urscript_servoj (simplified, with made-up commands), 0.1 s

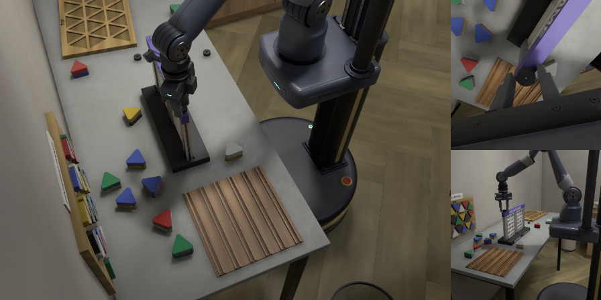R joints -18 35 85 0 60 -121, 494 146 258, -1 0 -100, -65 -76 0, 36. Torso joints 587. Base. Camera 676 913 1167, -21 -53 -82, -93 38 -1
servoj([-0.3211, 0.6111, 1.4901, 0.0074, 1.0482, -2.1139])
rq_move(172)
set_torso([0.587])
set_base([0.000, 0.000, 0.0000])

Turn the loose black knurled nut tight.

servoj([-0.3197, 0.6081, 1.4939, 0.0124, 1.0449, -2.3710])
rq_move(255)
set_base([0.000, 0.000, 0.0001])
